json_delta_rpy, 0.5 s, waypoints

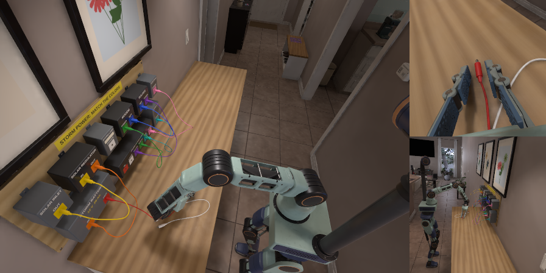R 485 -55 23, -27 -74 -61, -94 33 1, 29. Base. Camera 342 470 992, 12 -69 -71, -97 -24 7

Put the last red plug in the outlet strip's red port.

{"arm": {"position": {"x": -0.1, "y": -0.1, "z": -1.8}, "grip": 0.00}}
